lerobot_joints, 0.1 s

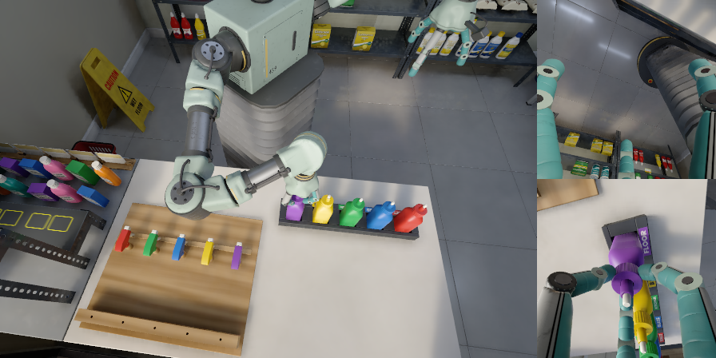R joints 70 53 -66 124 -143 129 118, 408 -253 160, 0 0 -100, 12 99 0, 30, tips 0 -22 146, 20 12 146, -20 11 146. L joints 127 38 -99 98 -104 125 -74, 452 200 415, 0 0 -100, 0 -100 0, 142, tips 0 82 147, 71 -41 147, -71 -41 147. Torso joints 455. Base. Camera 581 -548 879, -34 34 -88, 72 69 -1
{"right_j1.pos": 70.1, "right_j2.pos": 52.9, "right_j3.pos": -66.4, "right_j4.pos": 123.7, "right_j5.pos": -142.7, "right_j6.pos": 129.1, "right_j7.pos": 118.1, "right_grip.pos": 21, "right_thumb_x.pos": 0.0, "right_thumb_y.pos": -22.4, "right_thumb_z.pos": 145.7, "right_index_x.pos": 20.3, "right_index_y.pos": 11.9, "right_index_z.pos": 145.9, "right_middle_x.pos": -19.7, "right_middle_y.pos": 11.2, "right_middle_z.pos": 145.7, "left_j1.pos": 126.6, "left_j2.pos": 38.5, "left_j3.pos": -98.6, "left_j4.pos": 97.6, "left_j5.pos": -103.9, "left_j6.pos": 125.1, "left_j7.pos": -74.2, "left_grip.pos": 100, "left_thumb_x.pos": 0.0, "left_thumb_y.pos": 82.0, "left_thumb_z.pos": 146.6, "left_index_x.pos": 71.1, "left_index_y.pos": -41.0, "left_index_z.pos": 146.5, "left_middle_x.pos": -71.1, "left_middle_y.pos": -41.0, "left_middle_z.pos": 146.5, "t1.pos": 455.5, "forward.pos": 0.0, "left.pos": 0.0, "turn_left.pos": 0.0}

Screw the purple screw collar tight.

{"right_j1.pos": 71.0, "right_j2.pos": 53.2, "right_j3.pos": -67.7, "right_j4.pos": 123.7, "right_j5.pos": -141.4, "right_j6.pos": 127.6, "right_j7.pos": 111.8, "right_grip.pos": 11, "right_thumb_x.pos": 0.0, "right_thumb_y.pos": -15.2, "right_thumb_z.pos": 142.7, "right_index_x.pos": 10.2, "right_index_y.pos": 5.9, "right_index_z.pos": 141.6, "right_middle_x.pos": -9.5, "right_middle_y.pos": 5.7, "right_middle_z.pos": 141.5, "left_j1.pos": 126.6, "left_j2.pos": 38.5, "left_j3.pos": -98.6, "left_j4.pos": 97.6, "left_j5.pos": -103.9, "left_j6.pos": 125.1, "left_j7.pos": -74.2, "left_grip.pos": 100, "left_thumb_x.pos": 0.0, "left_thumb_y.pos": 82.0, "left_thumb_z.pos": 146.6, "left_index_x.pos": 71.1, "left_index_y.pos": -41.1, "left_index_z.pos": 146.5, "left_middle_x.pos": -71.1, "left_middle_y.pos": -41.0, "left_middle_z.pos": 146.5, "t1.pos": 455.5, "forward.pos": 0.0, "left.pos": 0.0, "turn_left.pos": 0.0}
